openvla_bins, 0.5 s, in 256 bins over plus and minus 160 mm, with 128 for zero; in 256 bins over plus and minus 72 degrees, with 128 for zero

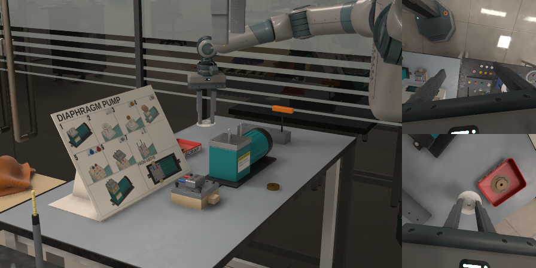R 18 -50 1997, -1 95 30, -99 3 -13, 33. L 46 -165 896, 0 96 30, -25 29 -93, 128. Base. Camera 640, 0 -96 -30

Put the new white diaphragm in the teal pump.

145 118 45 128 95 117 46 128 128 128 128 128 128 255 128 128 128
